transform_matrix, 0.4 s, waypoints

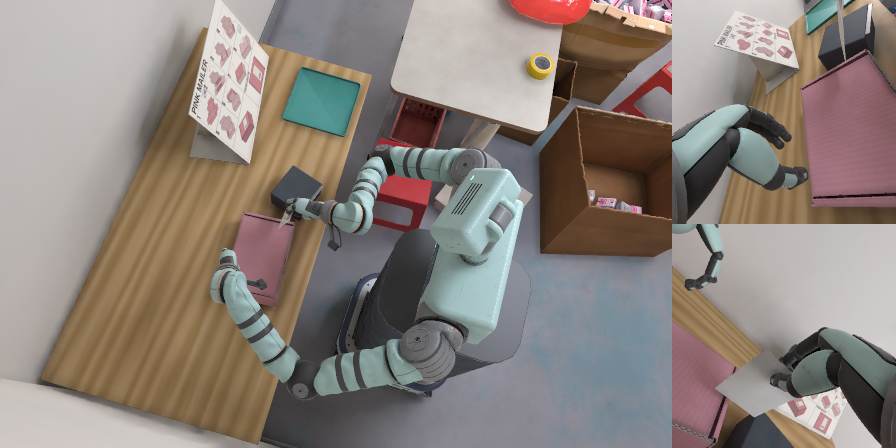R 484 -36 999, 47 -5 -88, 88 -5 48, 0, tips 13 38 103, 18 46 105, 4 47 104. L 582 156 962, 0 0 -100, -57 82 0, 36, tips 13 -16 104, 18 -64 105, 3 -64 105. Base. Camera 303 481 2380, 4 -36 -93, -94 -32 8
right matrix: 0.067 0.878 0.473 0.484 0.998 -0.050 -0.048 -0.036 -0.019 0.475 -0.880 0.999; gripper: 0.000; thumb: 0.013 0.038 0.103; index: 0.018 0.046 0.105; middle: 0.004 0.047 0.104
left matrix: -0.822 -0.569 -0.002 0.582 -0.569 0.822 0.000 0.156 0.002 0.001 -1.000 0.962; gripper: 0.036; thumb: 0.013 -0.016 0.104; index: 0.018 -0.064 0.105; middle: 0.003 -0.064 0.105
base: 0.000 0.000 0.000

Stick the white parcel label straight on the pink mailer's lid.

right matrix: -0.093 0.898 0.431 0.499 0.996 0.088 0.031 0.041 -0.010 0.432 -0.902 1.004; thumb: 0.014 0.048 0.099; index: 0.017 0.038 0.102; middle: 0.004 0.044 0.103
left matrix: -0.823 -0.569 -0.002 0.582 -0.569 0.823 0.000 0.156 0.001 0.001 -1.000 0.962; thumb: 0.012 -0.015 0.104; index: 0.017 -0.063 0.105
